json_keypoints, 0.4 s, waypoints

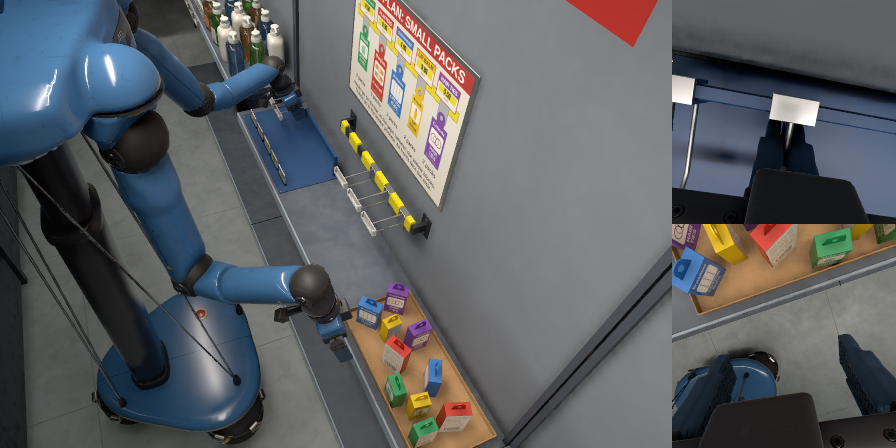R 378 -459 987, 29 -3 -96, -10 -99 0, 94. L 579 482 840, 36 2 -93, 5 -100 0, 8. Base. Camera 141 -951 1988, 26 60 -76, 94 -35 4
{"right": {"points": [343.1, -455.0, 1102.1, 383.3, -401.9, 987.1, 371.7, -515.3, 987.2]}, "left": {"points": [536.8, 479.3, 952.1, 580.2, 467.7, 839.9, 578.8, 495.4, 839.9]}, "base": [0.0, 0.0, 0.000]}

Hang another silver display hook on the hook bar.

{"right": {"points": [342.7, -455.4, 1102.0, 383.0, -402.2, 987.2, 371.4, -515.6, 987.2]}, "left": {"points": [533.2, 478.1, 971.6, 576.6, 470.4, 859.6, 575.5, 490.3, 859.6]}, "base": [0.0, 0.1, 0.000]}
